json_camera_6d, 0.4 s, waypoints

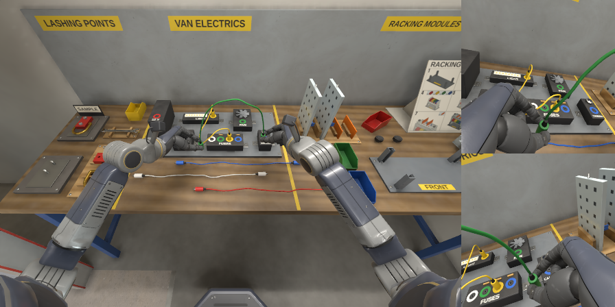R 115 -58 665, -67 9 74, 50 -68 54, 3, tips 14 34 124, 15 60 126, 6 45 64, -10 42 57, -22 41 52. L -104 -30 642, 77 28 57, 17 77 -62, 3, tips 16 -34 125, 15 -59 127, 7 -45 64, -10 -43 57, -22 -41 52. Base. Head 0 49. Camera 613, 0 -66 -75
{"right": {"position": [0.115, -0.058, 0.665], "rotation": [-0.554, -0.727, -0.406, 0.499, -0.680, 0.537], "gripper": 0.003, "thumb": [0.014, 0.034, 0.124], "index": [0.015, 0.060, 0.126], "middle": [0.006, 0.045, 0.064], "ring": [-0.010, 0.042, 0.057], "little": [-0.022, 0.041, 0.052]}, "left": {"position": [-0.104, -0.030, 0.642], "rotation": [0.614, -0.574, -0.541, 0.175, 0.768, -0.616], "gripper": 0.003, "thumb": [0.016, -0.034, 0.125], "index": [0.015, -0.059, 0.127], "middle": [0.007, -0.045, 0.064], "ring": [-0.010, -0.043, 0.057], "little": [-0.022, -0.041, 0.052]}, "base": [0.000, 0.000, 0.000], "head": [0.000, 0.848]}

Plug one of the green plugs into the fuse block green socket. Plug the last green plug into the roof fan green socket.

{"right": {"position": [0.115, -0.058, 0.663], "rotation": [-0.555, -0.727, -0.404, 0.498, -0.680, 0.539], "gripper": 0.000, "thumb": [0.016, 0.044, 0.122], "index": [0.017, 0.051, 0.123], "middle": [0.006, 0.044, 0.064], "ring": [-0.011, 0.043, 0.057], "little": [-0.021, 0.040, 0.052]}, "left": {"position": [-0.104, -0.030, 0.642], "rotation": [0.619, -0.569, -0.541, 0.172, 0.770, -0.614], "gripper": 0.000, "thumb": [0.016, -0.044, 0.122], "index": [0.017, -0.047, 0.124], "middle": [0.007, -0.045, 0.064], "ring": [-0.011, -0.042, 0.057], "little": [-0.021, -0.041, 0.052]}, "base": [0.038, 0.000, -0.001], "head": [0.001, 0.848]}
